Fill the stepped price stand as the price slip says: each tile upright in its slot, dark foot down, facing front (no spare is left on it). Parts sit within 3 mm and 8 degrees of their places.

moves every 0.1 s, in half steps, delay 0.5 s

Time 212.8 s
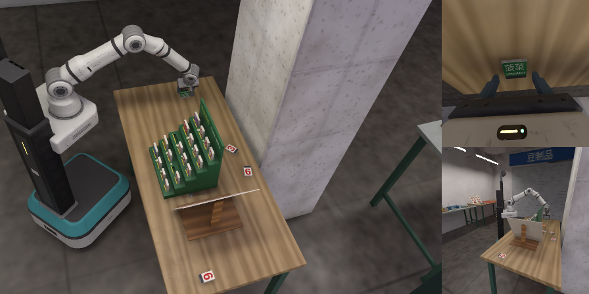C551 R493891663486591538406500466072e433776617

R498500497
hold
hold
hold
R501516502
R502534503499500498500
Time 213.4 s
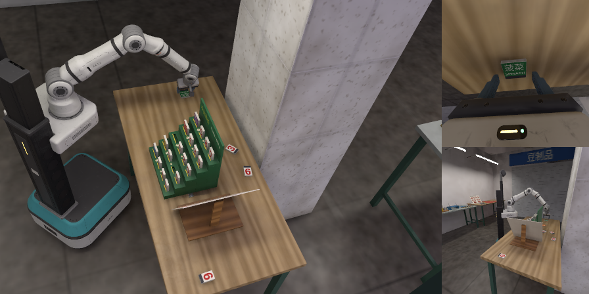C551 R493890663486591538406500466072e433776617

R502534503
R501520502
R502510499
hold
hold
hold
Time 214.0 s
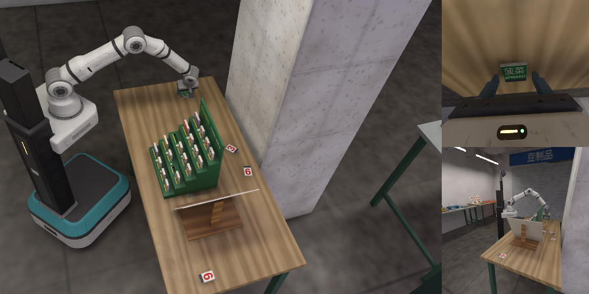C551 R493895663487592538406500466072e435779618

R500498500500500500460
R500498500500500500460
R500498500500500500460
hold
R500500500500500500460
R500500500500500500490
R499490498500500500490
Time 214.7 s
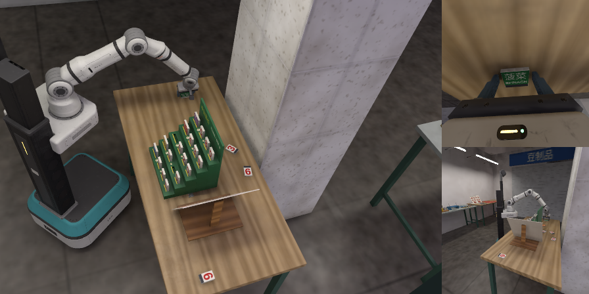C551 R493897663487592538406500466072e435780618

R499472498500500500490
R494456492502508506500
R486452480506520515500
R477452465510534527500
R467452450516548540500
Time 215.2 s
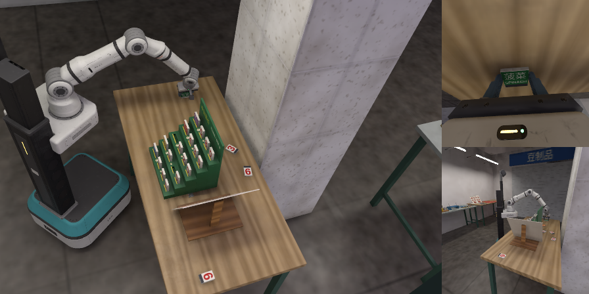C551 R493897663487592538406500466057e435780618

R462454444519558548500
R464456442520560549500
R467458443520560549500
R471460442522558551500
R471460439522558551500
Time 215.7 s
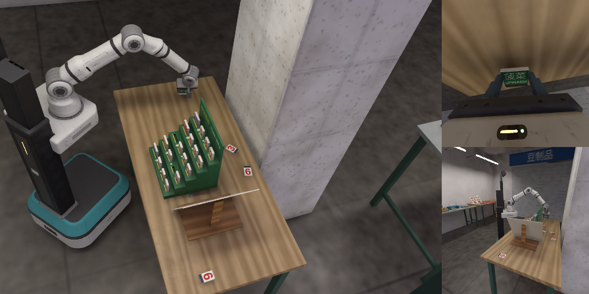C551 R489885657482587545402487485057e432771610

R472462437522558551500
R475460434522558551500
R476464431523558550500
R477466430523556550500
R479468426524556551500
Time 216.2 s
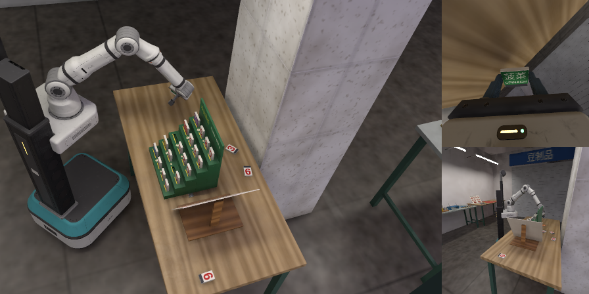C551 R481875643479568570419447527057e430765596

R483470424526556550500
R483472421527556547500
R485472420527556547500
R486474419529556548500
R489478419531556547500
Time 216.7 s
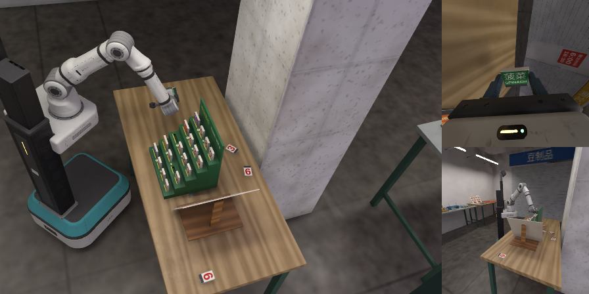C551 R474864623499543590481411542057e424759576

R493480419531556547500
R499484420531556547500
R503488422533556546500
R509492423534556544500
R517496424535556546500
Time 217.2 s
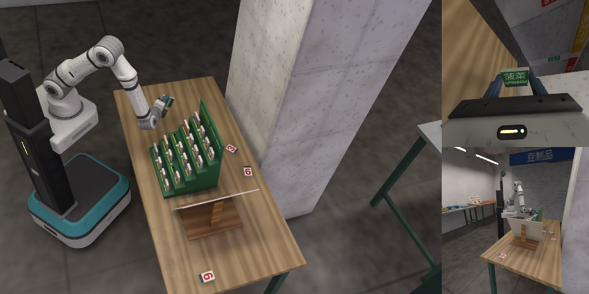C551 R470856601534526591541409511057e415754560

R527500427537556545500
R535508428536556543500
R544514431536556543500
R552520436536554543500
R553522447531548537500
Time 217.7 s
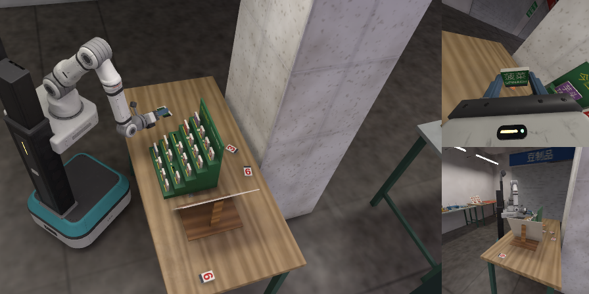C551 R471853579567523571567439457057e406750553

R546522465524538527500
R530514481513524515500
R514506492505510507500
hold
hold
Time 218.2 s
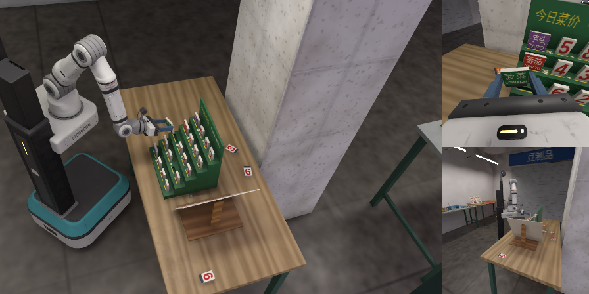C551 R482856560584535541548488413057e404748555

hold
hold
hold
R501500502
hold
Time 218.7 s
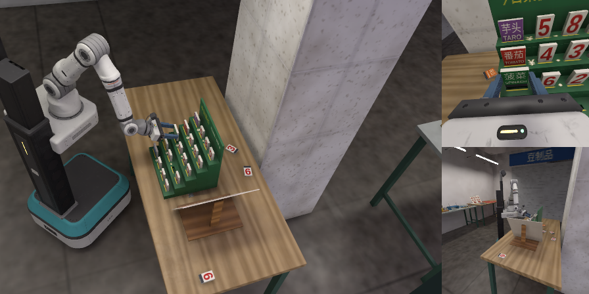C551 R487859556586541532535500406057e406748556

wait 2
R500506500499500498500
R500514500
R502516499499500498500
R502514499
R500514500
R500514500
R501516502
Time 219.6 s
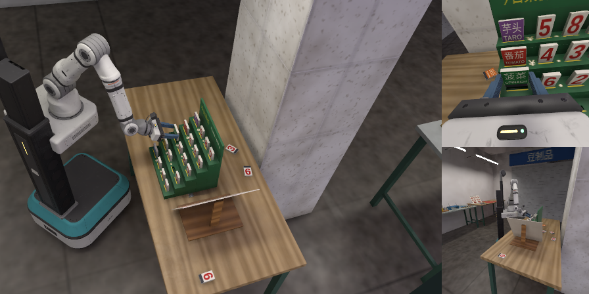C551 R488860557586540532535499406057e407749556

R500514500
hold
hold
hold
R502502499500500500510
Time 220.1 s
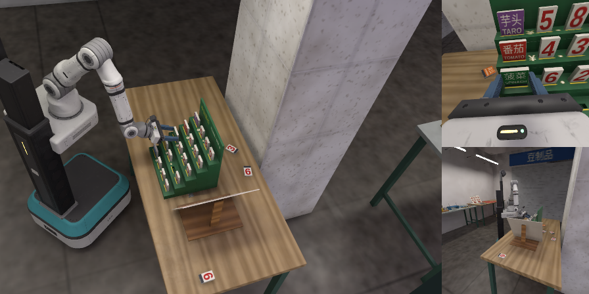C551 R488864556586540532535499406057e410752554

R502502499500500500509
hold
hold
R489496498
R474488491
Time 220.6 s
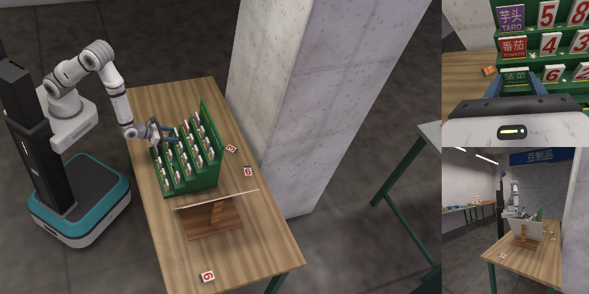C551 R487865556586540532535499406059e410753553

R465476493494494499500
R464466501485480496500
R473462514474464491500
R481460528465448488500
R487462541457438489500
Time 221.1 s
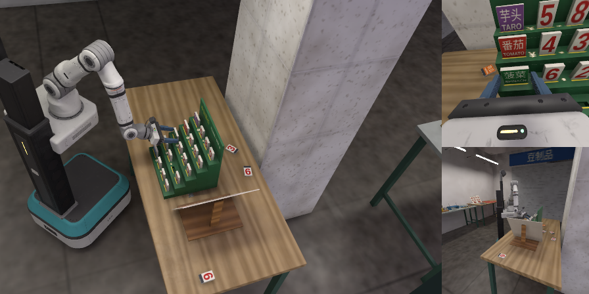C551 R485864555586540532535499406066e409752553

R489470547455432488500
R493480552454430491500
R495490555457430494500
R500498562459430497500
R505504565460428499500
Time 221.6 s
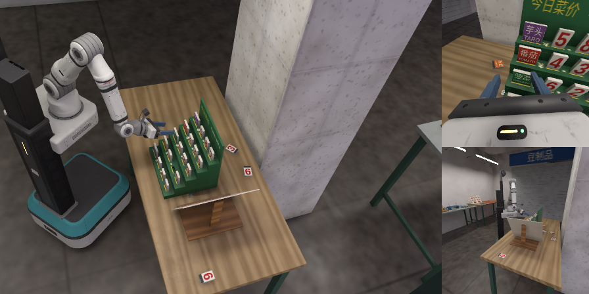C551 R478854561574544551565473429066e399745555

R512510568460428499500
R516514570463428500500
R521516571463428500500
R529518568463430500500
R534520562462428498500
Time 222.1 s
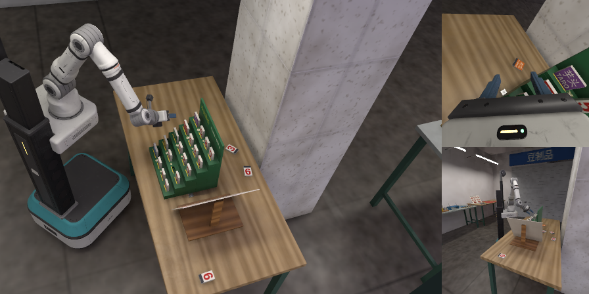C551 R478852576536566566588452499066e401742564

R537524555464426498500
R543528546466426500500
R548530537466428500500
R553532526466426500500
R558532513465426503500
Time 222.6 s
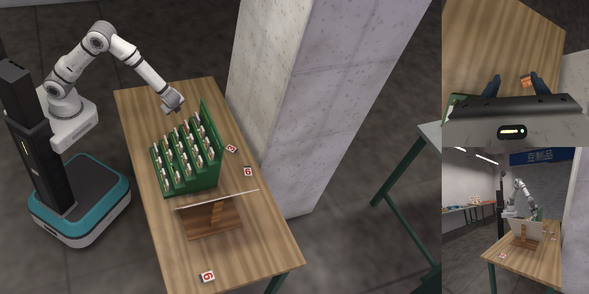C551 R484856595496587549563464569066e413748578

R566534500466426504500
R575538488468426503500
R581540476469426505500
R588540464470426507500
R589540449473426510500
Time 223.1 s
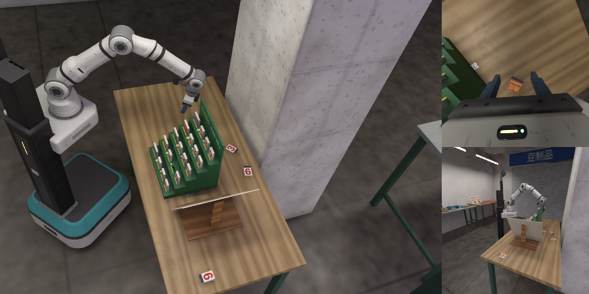C551 R498865603475597507500493600066e430764594

R586542434474428511500
R577542418476430515500
R568542402480432520500
R556542389483436522500
R541542382485440523500
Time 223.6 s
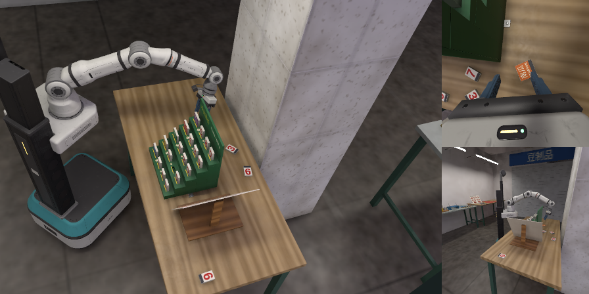C551 R520875596480591463436516575066e444793604

R525534391489450523500
R510526411494464519500
R503516442497478512500
R501506474498490504500
R501502494
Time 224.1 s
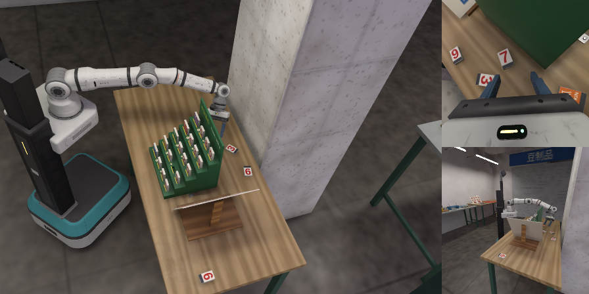C551 R537886571495579439403509521066e450815598

hold
R499500498
R499508498
R498526497498500501500
R498534494497500500500
